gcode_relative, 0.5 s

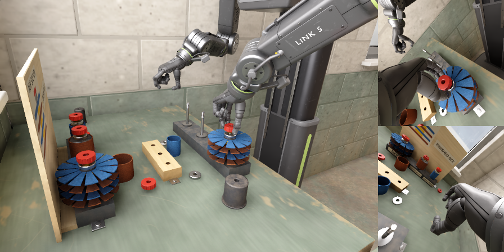R 351 -142 152, 18 0 -98, 98 -3 18, 26, tips 13 13 90, 13 66 91, 5 37 62, -8 34 55, -18 33 50. L 294 151 123, 0 2 -100, 15 99 2, 36, tips 12 -15 104, 20 -64 105, 5 -63 105, -8 -34 55, -17 -32 49. Base. Camera 658 595 358, -44 -81 -39, -89 46 4

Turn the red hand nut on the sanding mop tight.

T1 G91 G1 X-0.2 Y0.3 Z0.1 A0.0 B0.0 C0.0 S26.0
T2 G91 G1 X-0.7 Y1.4 Z-0.6 A-0.1 B-0.1 C52.8 S36.1
T2 M100 (little) -0.6 -1.0 2.1
